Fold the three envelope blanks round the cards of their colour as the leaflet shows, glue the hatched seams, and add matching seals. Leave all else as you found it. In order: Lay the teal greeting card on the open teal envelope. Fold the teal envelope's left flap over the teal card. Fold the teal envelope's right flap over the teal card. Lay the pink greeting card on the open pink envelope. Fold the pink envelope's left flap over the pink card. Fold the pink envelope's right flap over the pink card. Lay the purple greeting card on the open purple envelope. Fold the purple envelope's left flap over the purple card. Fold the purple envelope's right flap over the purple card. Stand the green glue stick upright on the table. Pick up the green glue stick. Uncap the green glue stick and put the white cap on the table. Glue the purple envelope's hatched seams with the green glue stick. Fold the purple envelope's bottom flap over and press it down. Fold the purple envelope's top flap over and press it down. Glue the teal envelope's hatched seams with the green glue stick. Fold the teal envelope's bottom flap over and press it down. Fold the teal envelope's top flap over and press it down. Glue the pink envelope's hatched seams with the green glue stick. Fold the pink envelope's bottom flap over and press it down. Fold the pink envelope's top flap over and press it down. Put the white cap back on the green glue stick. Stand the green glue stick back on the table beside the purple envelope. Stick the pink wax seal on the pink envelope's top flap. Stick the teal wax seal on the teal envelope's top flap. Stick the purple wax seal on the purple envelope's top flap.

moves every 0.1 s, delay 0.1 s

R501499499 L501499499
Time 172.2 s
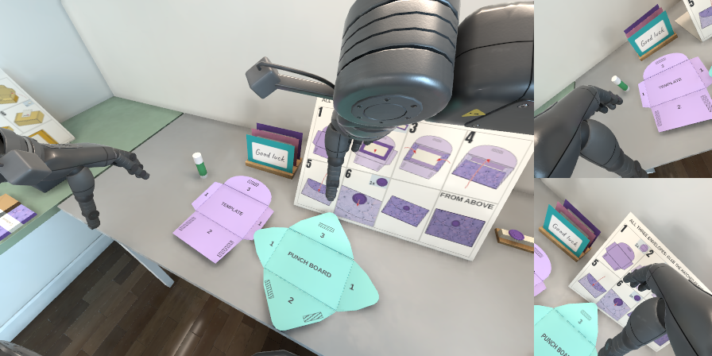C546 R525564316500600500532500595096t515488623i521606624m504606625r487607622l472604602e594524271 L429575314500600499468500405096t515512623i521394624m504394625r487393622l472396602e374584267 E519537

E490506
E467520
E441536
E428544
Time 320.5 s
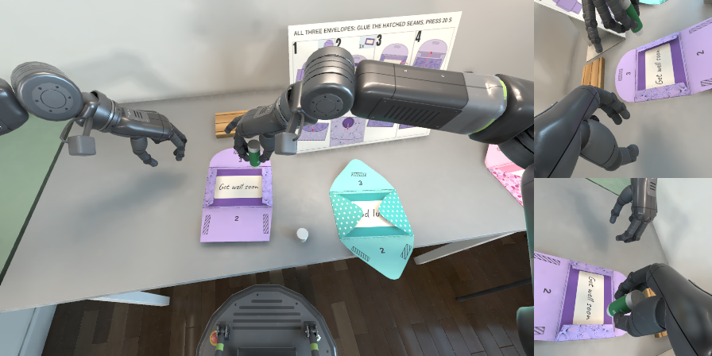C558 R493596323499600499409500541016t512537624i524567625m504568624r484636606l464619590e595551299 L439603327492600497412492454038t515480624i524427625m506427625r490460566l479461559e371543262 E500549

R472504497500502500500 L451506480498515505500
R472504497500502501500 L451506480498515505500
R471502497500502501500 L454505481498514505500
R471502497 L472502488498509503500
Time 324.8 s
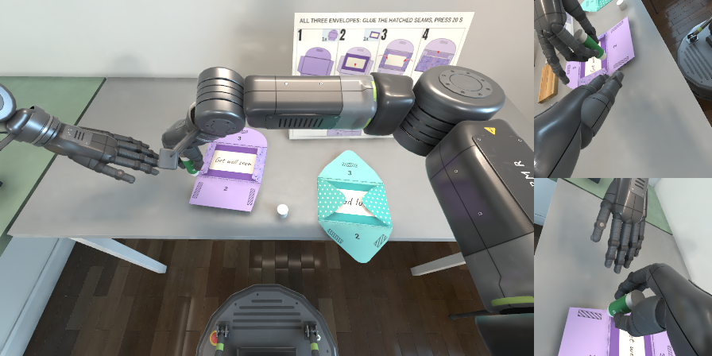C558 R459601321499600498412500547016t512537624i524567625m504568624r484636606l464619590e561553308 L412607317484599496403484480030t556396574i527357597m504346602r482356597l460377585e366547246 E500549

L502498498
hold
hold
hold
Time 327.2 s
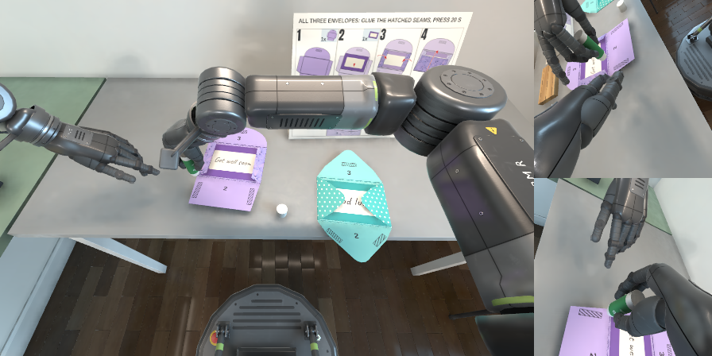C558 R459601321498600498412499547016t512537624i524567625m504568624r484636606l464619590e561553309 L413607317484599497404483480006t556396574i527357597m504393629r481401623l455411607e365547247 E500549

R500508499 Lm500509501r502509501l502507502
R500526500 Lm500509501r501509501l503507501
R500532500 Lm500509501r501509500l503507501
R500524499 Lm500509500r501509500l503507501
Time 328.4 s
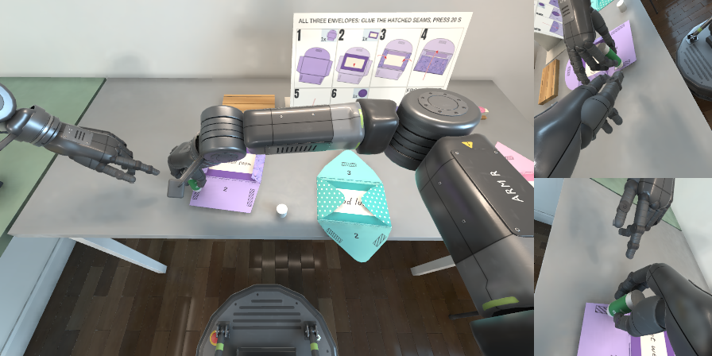C558 R458613316499600498412500547016t512537624i524567625m504568624r484636606l464619590e560561308 L413607317484599497404483480000t556396574i527357597m505427629r486434622l461436609e365547247 E500549

R499498486e496497501 Lm500509497r501508497l500506498
R499498487e496499500 Lm500509497r501508497l500505498
R499498489 Lm500508497r501508497l500505498
Lm500508497r501508496l500505498
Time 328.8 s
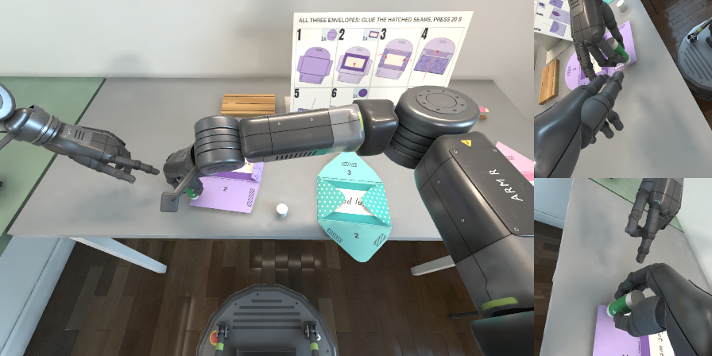C558 R457613311499600498412500547016t512537624i524567625m504568624r484636606l464619590e559560308 L413606317484599497404483480000t556396574i527357597m504438626r488445619l462442607e365547247 E500549

R501496498 Lm500508496r501507496l500505498
R501490500 Lm500508496r501507496l501505498
R513489498 Lm500508496r501507496l503505498
R533493495 Lm500507495r501507495l504505498
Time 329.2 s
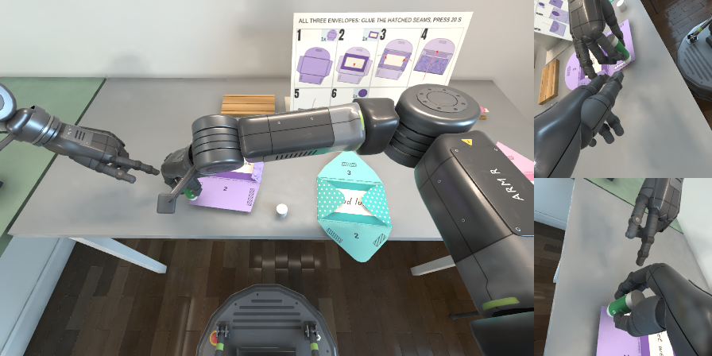C558 R458610310498600498412500547016t512537624i524567625m504568624r484636606l464619590e559560308 L413607317484599497404483480000t556396574i527357597m504448621r489454614l464448604e366547247 E500549

R549498494 Lm500507495r501507495l504505497
R554499494e551497491 Lm501507495r501506495l504505497
R554499493e551495487 Lm501507495r501506495l504505497
R552499493e550496483 Lm500507495r501506495l503505497
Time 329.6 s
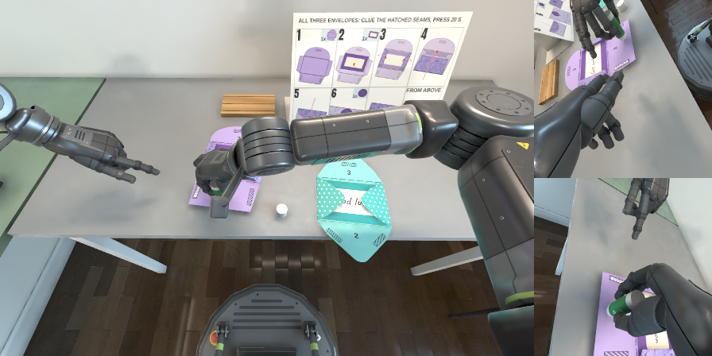C558 R477609308498600498412499547016t512537624i524567625m504568624r484636606l464619590e576559306 L413607317484599497404483480000t556396574i527357597m505457615r490462608l469454601e365547247 E500549

R541500494e539497485 Lm499506494r501506494l503505496
R519500497 Lm500506494r501505494l503505496
Lm500506494r501505494l503505496
R500499500 Lm501506494r500505494l503505496
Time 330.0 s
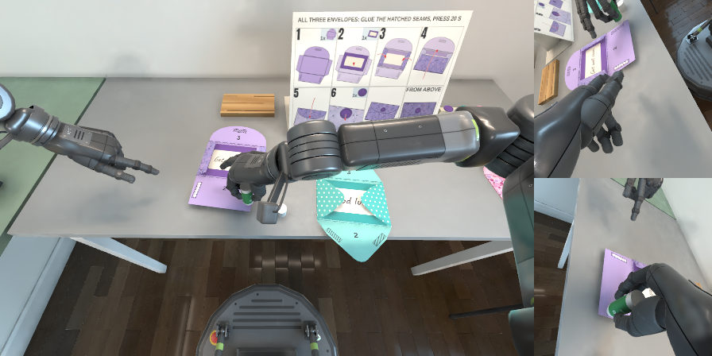C558 R491609306498600498412499547016t512537624i524567625m504568624r484636606l464619590e592557300 L412606316484599497404483480000t556396574i527357597m505465608r491469600l473461596e365547247 E500549

Lm501505494r500505494l503504496
R501502499 Lm500505494r500504494l502504495
R501507499 Lm500505493r501504494l501504495
R501509499 Lr501503494l499505495
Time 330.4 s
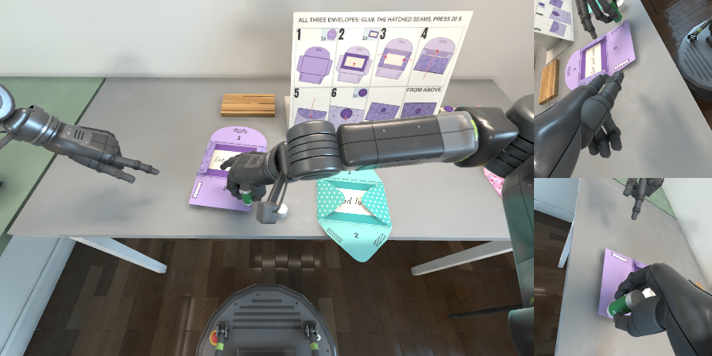C558 R491610306499600498412500547016t512537624i524567625m504568624r484636606l464619590e592558300 L413606316484599497404483480000t556396574i527357597m505472601r491475593l476466590e365547247 E500549

Lm500502496l498505495
R501500502 Lm500500497r500501497l498504495
R502499507 Lr500500497l498504494
R503499511 Lm500500497l498504495
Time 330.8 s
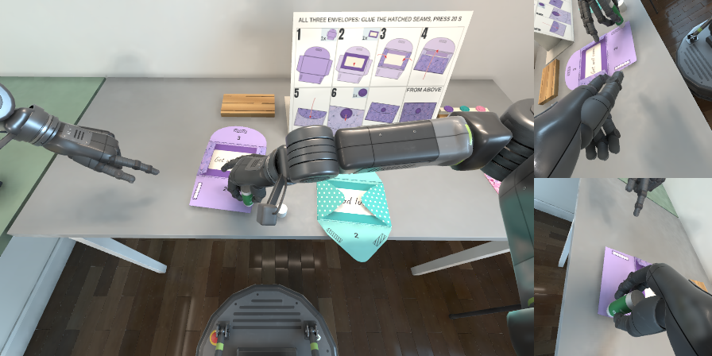C558 R491613307499600498412500547016t512537624i524567625m504568624r484636606l464619590e592559300 L413606316484599497404483480000t556396574i527357597m505474595r492478587l476472583e365547247 E500549

R503500512 Lm500500497r500500498l498503495
R503500512 Lm500500497r500500498
R503500513 Lm500500497r500500498l498500498
R502499512 Lm500500497r500500498l498500498
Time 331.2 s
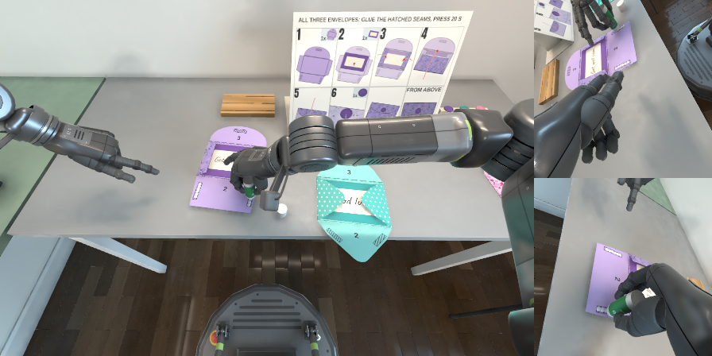C558 R492613312499600498412500547016t512537624i524567625m504568624r484636606l464619590e593559300 L413606316484599497404483480000t556396574i527357597m505474591r492477584l476476577e365547246 E500549

R502499512 Lm500500497r500499498
R502499509 Lm500500497r500499498l498500498
Lr500499498l498500498
R501496500 Lm500499498r500500497
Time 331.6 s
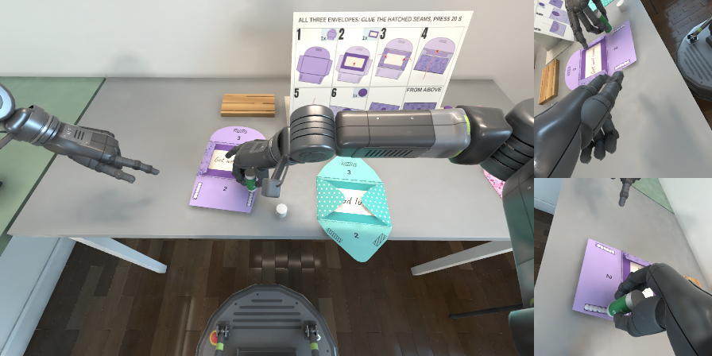C558 R492613317499600498412500547016t512537624i524567625m504568624r484636606l464619590e593559300 L413606316484599497404483480000t556396574i527357597m505474588r492477582l475476575e365547246 E500549

R501490499 Lm500499498r500500497l498499498
R496487509 Lm500499498
R488487526e484490508 Lm500499497r500499498l498499498
R483491538e478492510 Lr500499498l498500498
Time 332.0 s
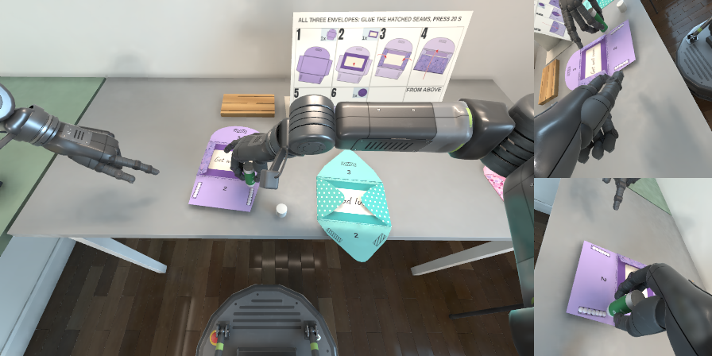C558 R491610320499600498412500547016t512537624i524567625m504568624r484636606l464619590e592557300 L412606316484599497404483480000t556396574i527357597m505473585r492476579l475475572e365547247 E500549

R484495543e475496510 Lm500499497r500499498l498500498
R487497545 Lm500499497r500499498l498499498
R489498546 Lr500499498l498499498
R489499545 L501498499m500499497r500499498l499499498
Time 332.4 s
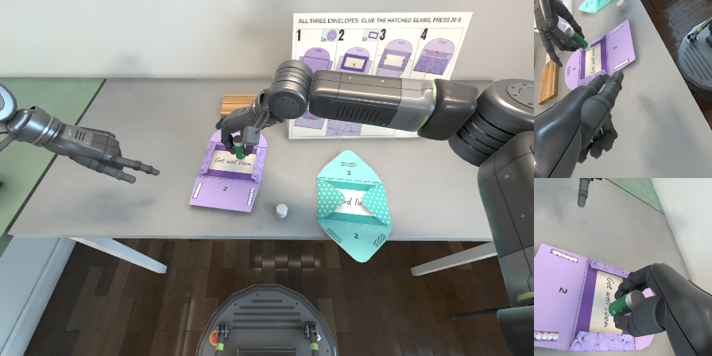C558 R484608339499600497412500547016t512537624i524567625m504568624r484636606l464619590e582555304 L413607317484599497404483480000t556396574i527357597m505472581r492475576l474474569e365547247 E500549

R489499545 Lr500499497l499499498
R490500546 Lm500499497l499499498
R492501547 Lr500499497l499499498
R495501535 Lm500499498l499499498
